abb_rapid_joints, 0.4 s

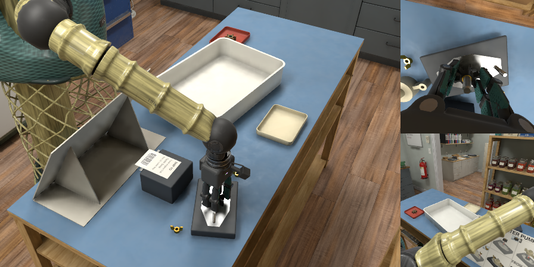R joints 137 53 7 78 -50 -59 22, 734 -706 58, 0 0 -100, -47 -88 0, 45. Torso joints 580. Base. Camera 799 -1484 989, -11 74 -67, 99 14 0
MoveAbsJ [136.9,52.9,6.9,78.4,-49.8,-59.4,21.8], vmax, fine, tool0;
g_MoveTo 44.7;
Set_torso [579.9];
Set_base [0.0,0.0,0.0];

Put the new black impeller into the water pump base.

MoveAbsJ [135.8,52.8,7.0,78.2,-49.6,-58.8,21.6], vmax, fine, tool0;
g_MoveTo 35.2;
Set_base [0.1,0.0,0.0];
